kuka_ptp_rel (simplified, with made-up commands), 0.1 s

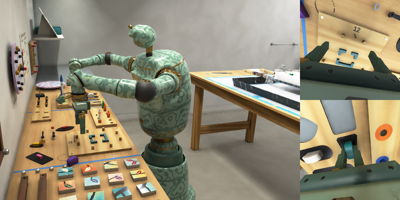R joints 112 77 -102 105 -122 103 -88, 474 -427 35, 2 -1 -100, 100 -9 2, 18. L joints 109 48 -90 91 132 -115 81, 566 282 90, 1 0 -100, 0 -100 0, 110. Torso joints 216. Base. Camera 752 1453 557, -39 -88 -28, -92 40 3

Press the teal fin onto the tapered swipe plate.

R: PTP_REL {A1 -0.13, A2 -0.03, A3 0.00, A4 -0.01, A5 0.01, A6 -0.16, A7 0.10}
R: GRIP(0.0)
